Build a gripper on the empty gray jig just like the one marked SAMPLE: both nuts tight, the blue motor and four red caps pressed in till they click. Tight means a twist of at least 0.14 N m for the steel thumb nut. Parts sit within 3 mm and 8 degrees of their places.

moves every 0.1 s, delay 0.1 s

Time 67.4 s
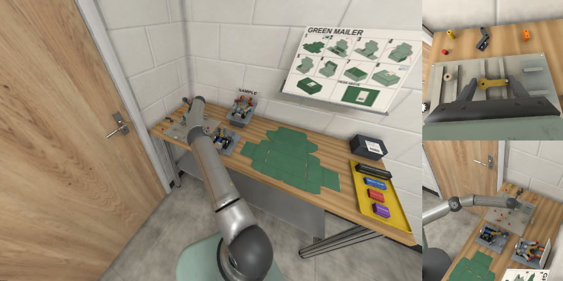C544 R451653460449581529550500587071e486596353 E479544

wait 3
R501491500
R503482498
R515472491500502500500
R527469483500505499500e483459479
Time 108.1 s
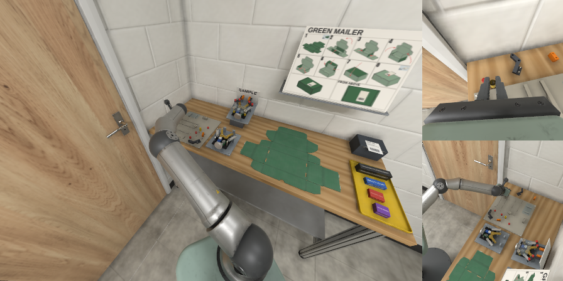C544 R427643442442568545561500579012e460579329 E479544

R551493476499497499500e508472490
R552493477499497500500e509476492
R551493477500497500500e512477494
R552493477500497499500e515478496
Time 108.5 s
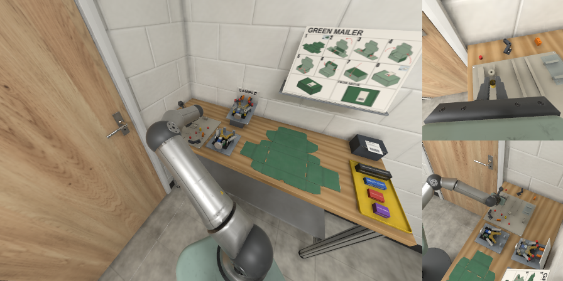C544 R450640432440568542558500582012e464567325 E479544

R552493477499497499500e516480498
R552492478499497500500e517482500
R551493478e518483501
R551493477500497500500e520484501
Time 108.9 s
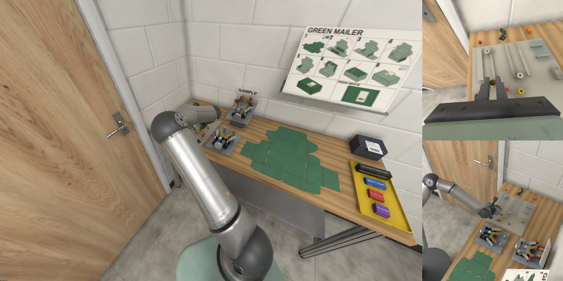C544 R472637421439568540555500584012e471559324 E479544

R552493477e521486503
R552492478499497500500e521488504
R550492478499497500500e521490505
R546495480500497500500e520492506
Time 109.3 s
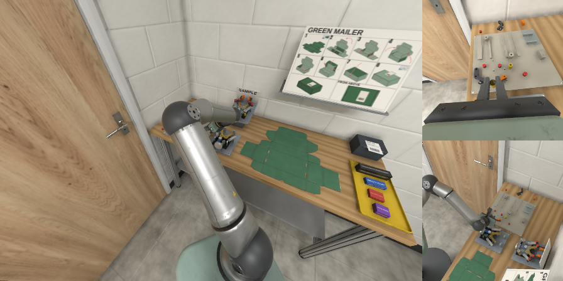C544 R493633411437568537551500586012e481553325 E479544

R533500486e514496506
R519505492
R508505497499499499500
R503503499
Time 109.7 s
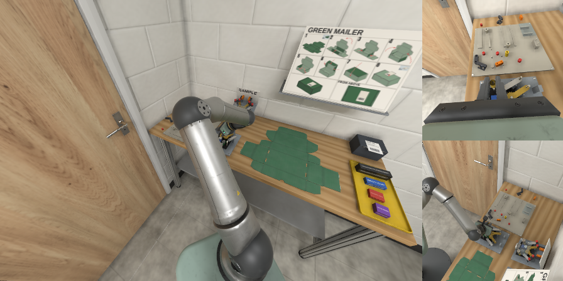C544 R503634406436568536549500587012e485552327 E479544

hold
hold
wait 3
R500502500
R500504500
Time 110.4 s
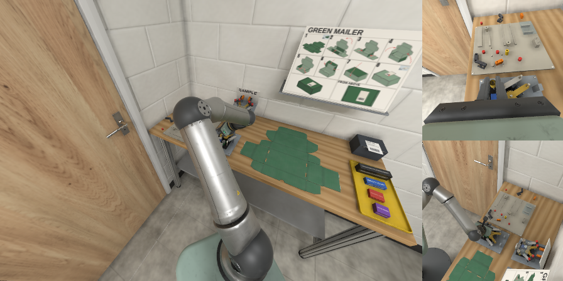C544 R503635406437569536549500587012e485552328 E479544

R500506500
R500507500
R500513500
R500518500
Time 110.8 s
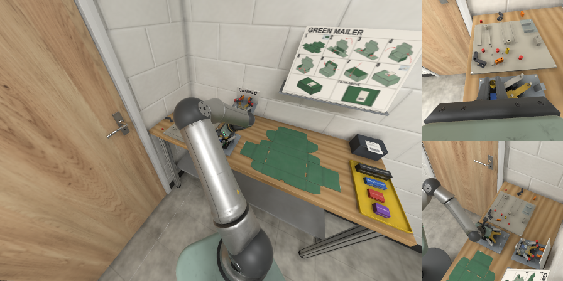C544 R503639406437569536549500587012e485554329 E479544

R500521500e497512510
R500520500e497512509
R500512500e499507505
hold
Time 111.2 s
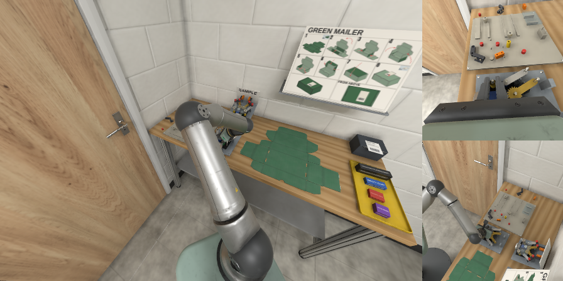C544 R503646406436569536549500587012e484558333 E479544

hold
R499501500500500500510
R500501500500500500504
hold
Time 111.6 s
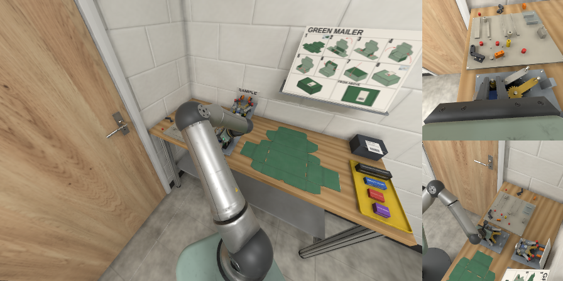C544 R503647406437569536549500587016e484558333 E479544

hold
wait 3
R499492500
R499482501
R496470505498500497500e496487486
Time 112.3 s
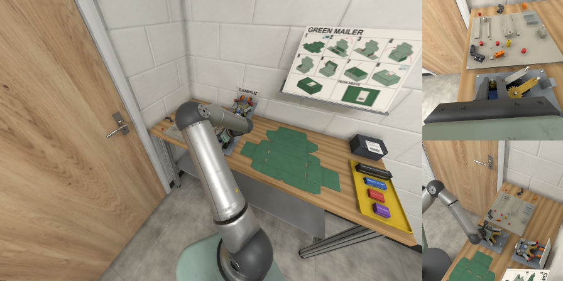C544 R503644406437569536549500587016e485556331 E479544

R492462511496500493510e490487482
R484465520493500486500e482497485
R478475530489500479500e477512495
R472488536487500476500e476529509
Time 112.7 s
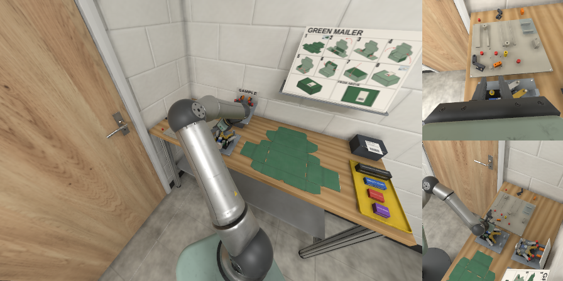C544 R498630413448580529549500587026e477556326 E479544

R472498538487500475500e481540521
R474507535488500476500e489545528
R476512532489500478500
R480521526490500482500
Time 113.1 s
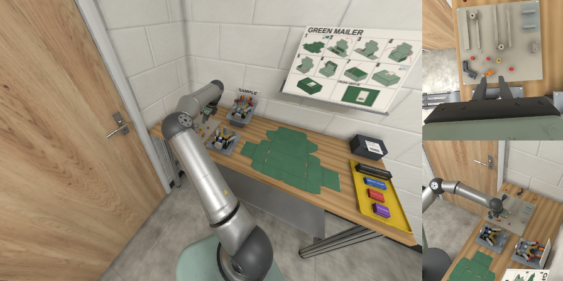C544 R487630429481598510549500587026e473574337 E479544

R484534521492500486500
R489535514496500491500
R495525506
R499513501500499500500
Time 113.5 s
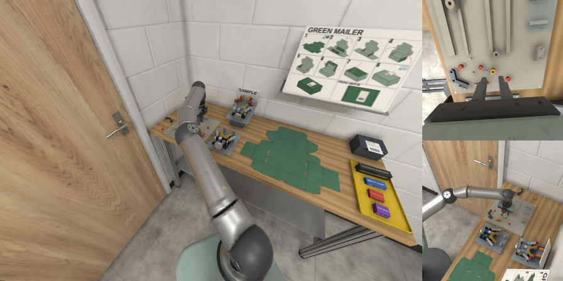C544 R481642436500600500549500587026e477588346 E479544

R500507500
hold
hold
hold
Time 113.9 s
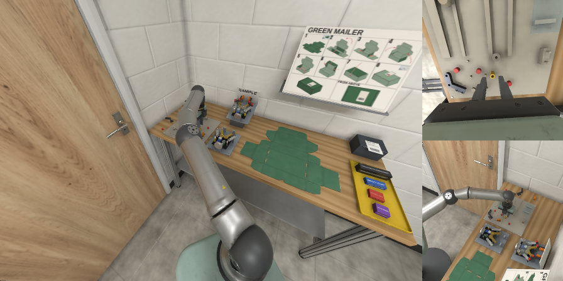C544 R481645437500600500548500588026e477589346 E479544

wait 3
R500508500
R500516500
R499519501
R500517500e496510501
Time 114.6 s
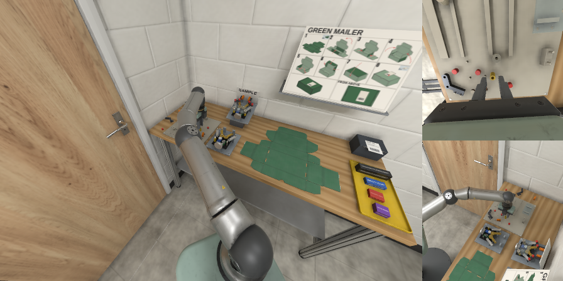C544 R481649437500600500548500588026e476591346 E479544

R500510500
hold
R500500500
R500500500500500500474
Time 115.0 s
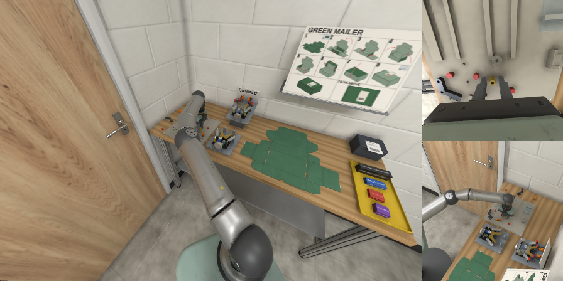C544 R481653437500600500548500588026e475593347 E479544

hold
R500500500
hold
hold
hold
